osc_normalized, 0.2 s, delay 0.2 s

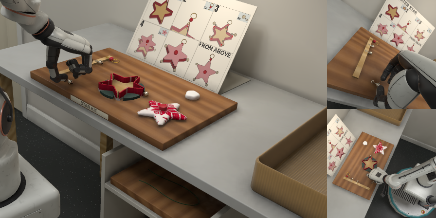R 450 265 40, 7 0 -100, 99 -9 6, 5, tips 24 47 155, 25 86 157, 9 61 106, -14 57 94, -30 56 84. Camera -249 -832 656, 62 62 -47, 73 -67 8

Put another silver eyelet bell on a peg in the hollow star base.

[0.001, 0.001, -0.040, 0.000, 0.000, 0.009, 0.93, 0.000, 0.000, 0.000, 0.000, 0.000, 0.000, 0.000, 0.000, 0.000, 0.000, 0.000, 0.000, 0.000, 0.000, 0.000]
